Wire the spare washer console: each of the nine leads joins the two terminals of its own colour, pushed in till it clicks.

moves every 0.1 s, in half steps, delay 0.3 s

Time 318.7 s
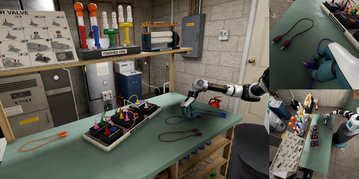C519 R587631476513590458404500471002t515535624i516561625m506544570r490541562l478540556e674592469

R499502499
R501500499493500499500
R501498499500500500500
R503498497
hold
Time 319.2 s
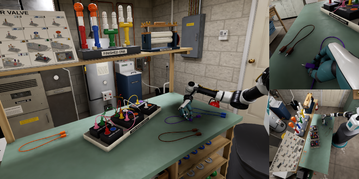C519 R586633476521568430404500471002t516535624i516561625m506544570r490541562l478540556e659600467

Rt499505499i500495499m500500499r500501499l501500499
R500498497t499507498i500492498m500500498r500501498l501500498
Rt499509498i501491498m500500497r500500497
Rt500510497i502490497m500500497r500500497l500501498
Rt500512496i502489496m500500497l500501498
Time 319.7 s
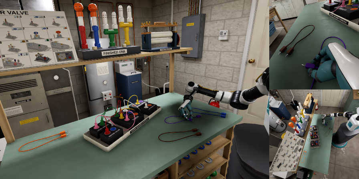C519 R586633476521568430404500471002t516535624i516561625m506544569r490541562l479540556e659600467

Rt500513496i502487496m500500497r500501497l500501498
Rt500514495l500501498
Rm500501498
Ri502487495r499501499
R500496497
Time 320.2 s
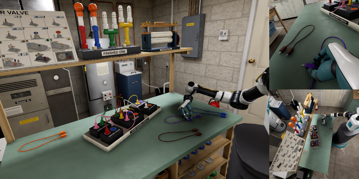C519 R586633476521568430404500471001t516536624i516560625m506544565r490541558l479541553e659600467

R500484497
R499466499501498501500t501512496i502488496r500501499
R494452503510494507500t501510497i501490497
R489446506520488513500
R481452512532480521500
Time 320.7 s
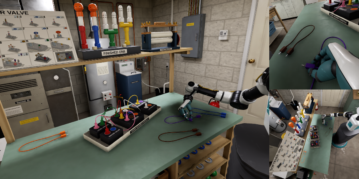C519 R586632476521568430404500471001t515536624i516560625m506545563r490543556l478542551e660600467

R475456518542472528500
R471462520550468531500
R471466520553466534500
R471468520553466531500
R473468521553466531500
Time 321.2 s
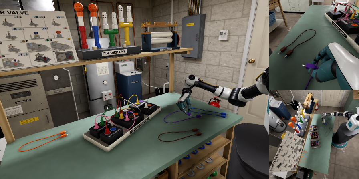C519 R583622479519583448409495458002t515536624i516560625m506545563r490543556l478542551e658596470

R473470521554466530500
R474472520552468528500
R477474517546472523500
R484480512536478517500
R490488508520488510500
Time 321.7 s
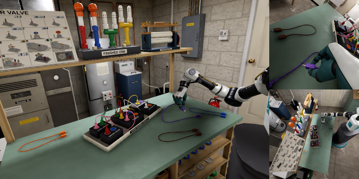C519 R575616487503600494427498432002t515536624i516560625m506545563r490543556l478542551e653596471

R497494500507496504500
R501496499
hold
R500496497500500500500
B502502505
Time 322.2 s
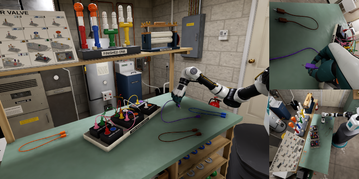C519 R571612491489598519438508422002t515536624i516560625m506545563r490543556l478542551e651597470

B506508518
R498498496 B512517536
B518526552
B521530561
B521530561
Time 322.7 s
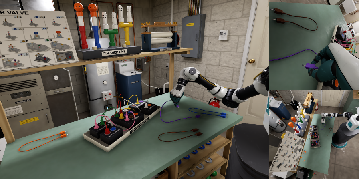C519 R562612487487598518442507419002t515536624i516560625m506545563r490543556l478542551e642597469

B518526554
B513519539
B506508519
Rt500511497i502489497
hold
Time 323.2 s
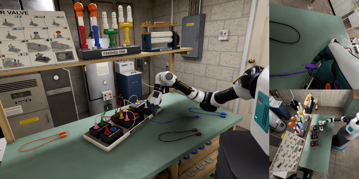C519 R524612462485598516458508410002t515536624i516560625m506545563r490543556l478542551e611597461

hold
hold
hold
hold
hold
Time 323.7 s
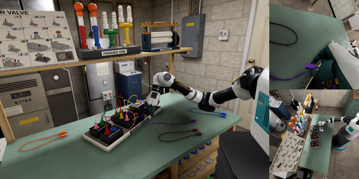C519 R523612461484598515459507409002t514536624i516560626m506545563r490543556l478542551e606597460

hold
hold
hold
R478486510502494513500
R452476525503488527500
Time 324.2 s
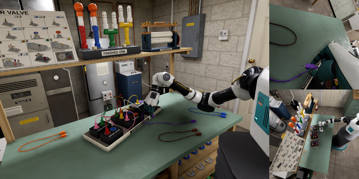C519 R522612460484598515459508409002t514536624i516560626m506545563r490543556l478542551e605597459

R425464542504484543500
R408460553505480552500
R398454560507478558500
R395456559508476559500t502512496i502487495
R405468553507480555500t502513496i502486495
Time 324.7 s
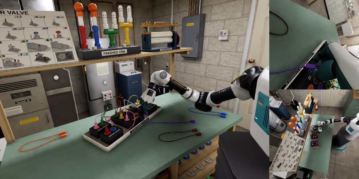C519 R508607468460590514468501405002t514536624i516560626m506545563r490543556l478542551e599595459

R419486544505482544500t502514495i502485495
R443514530505488530500i502486495
R464534514504494517500
R483546504
R492540498
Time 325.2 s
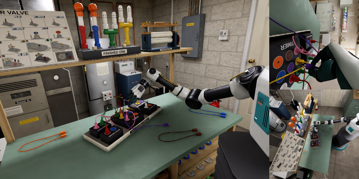C519 R486601479427568509484495401001t515536624i516560625m506545563r490543556l478542551e587590458

R499524498
R501506497
hold
hold
hold
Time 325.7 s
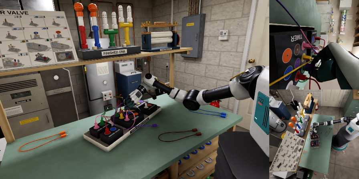C519 R482609481424565509485496401001t515536624i516560625m506545563r490543556l478542551e583590455

hold
R502496496
hold
R502496496
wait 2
R502476496497500502500
R506456494492500503500
R512444490492500503500
R519456485494500502500
R520488482
R516520485497500502500
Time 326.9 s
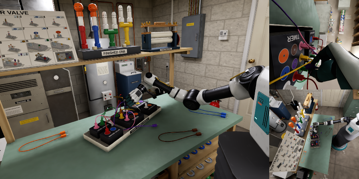C519 R482606480424564507485493401001t515536624i516560625m506545563r490543556l478542551e583589456

R511544491
R503548498
R492536503
R485520510
R482504512
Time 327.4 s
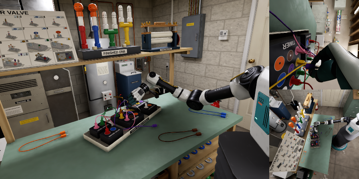C519 R486606478423563505485490402001t515536624i516559625m506545563r490543556l478542551e589592457

R487498509
R493496504
R500496500502500499500
hold
hold
